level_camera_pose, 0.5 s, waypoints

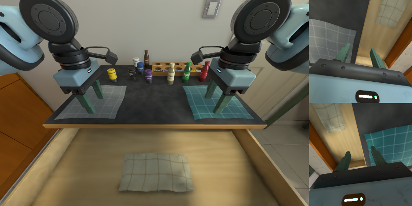R 188 220 249, 0 100 0, 0 0 100, 60. L -191 222 251, -1 100 -1, -1 -1 -100, 60. Base. Head 0 42. Camera 1187, 0 67 74, 100 0 0
R547555312500600500500500600060 L452555313499600499499499400060 B500500500 E500500

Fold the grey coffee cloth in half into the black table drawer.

R547555312500600499500501600060 L452555313499600499500499400060 B499521500
